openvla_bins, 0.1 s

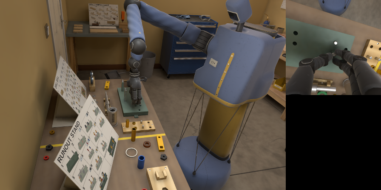R -53 40 1375, -2 88 48, 40 44 -80, 1, tips 0 -13 177, 15 13 179, -15 8 177. Base. Camera 845, 8 -84 -53

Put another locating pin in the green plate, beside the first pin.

127 131 130 128 128 128 0 128 128 128 128 128 128 128 128 128 128 128 128
